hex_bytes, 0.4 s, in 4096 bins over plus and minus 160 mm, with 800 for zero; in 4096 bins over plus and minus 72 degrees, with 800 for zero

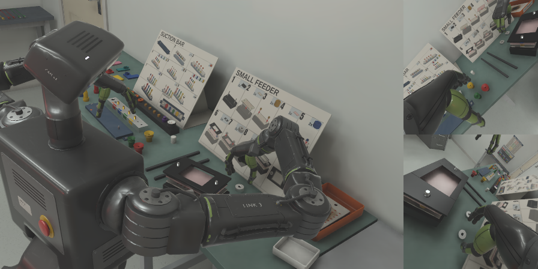R 150 707 986, -1 100 1, -75 -1 66, 54, tips 15 12 124, 24 81 125, 6 81 125, -10 40 66, -22 39 60. L -247 597 1153, 0 100 0, -92 0 -39, 96, tips 15 9 124, 21 -103 125, 4 -102 125, -12 -103 122, -28 -102 104. Base. Camera 1563, 2 50 87, 100 -5 0

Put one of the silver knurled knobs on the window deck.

7FD7F386B8018017F987C7FF83F8008007BA8048017B9802800800800800800800800800800800800800002800800800800800800800800800800800800800800800800800800
